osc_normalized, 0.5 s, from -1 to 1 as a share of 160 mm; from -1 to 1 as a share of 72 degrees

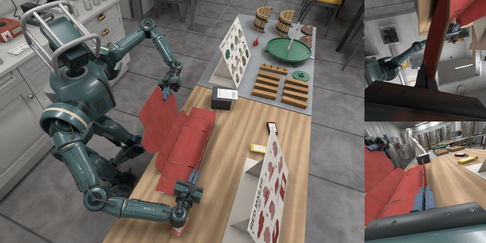R 585 -256 835, 22 96 -15, 97 -22 -2, 4. L 399 43 976, -14 -98 -16, 89 -19 42, 3. Base. Camera 585 -725 1706, -8 65 -75, 99 13 0

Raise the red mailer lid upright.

[-0.081, 0.017, -0.010, -0.081, -0.308, 0.123, 0.89, 0.298, -0.067, 0.086, 0.037, 0.167, 0.002, 1.00, 0.000, 0.000, 0.000]
